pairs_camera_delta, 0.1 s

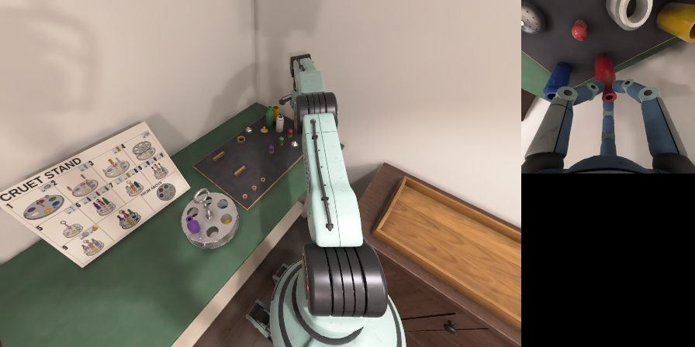R 193 -298 989, 17 43 89, 13 -90 41, 16, tips 0 -15 147, 14 8 147, -15 9 147. Base. Camera 1504, 0 -62 -78

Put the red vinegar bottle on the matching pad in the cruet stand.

position x=-1 y=-10 z=-18 rotation rx=-0.2 ry=+0.0 rz=+0.0 grip=-16 thumb thumb_x=+0 thumb_y=+13 thumb_z=-6 index index_x=-13 index_y=-8 index_z=-7 middle middle_x=+16 middle_y=-10 middle_z=-9
